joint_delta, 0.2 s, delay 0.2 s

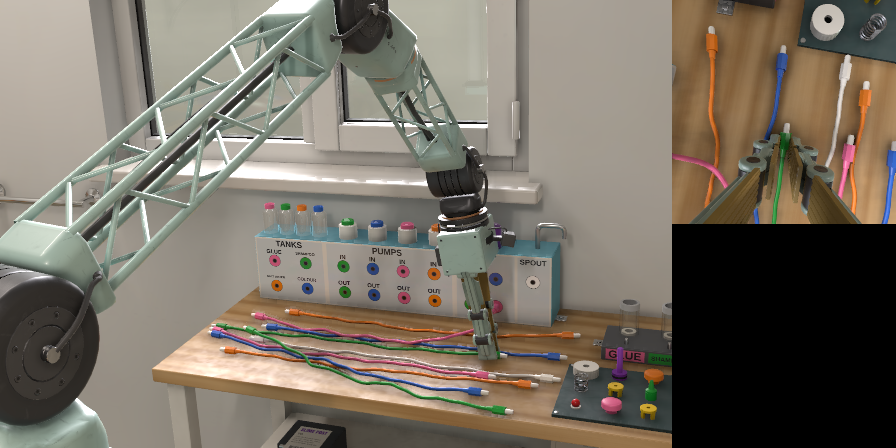R joints 12 63 74 -14 41 87, 962 -249 26, 0 -17 -99, -100 -3 0, 13. Torso joints 153. Camera -576 -621 761, 88 38 -29, 38 -92 -6

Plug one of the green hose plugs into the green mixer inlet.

R496455507510525438487
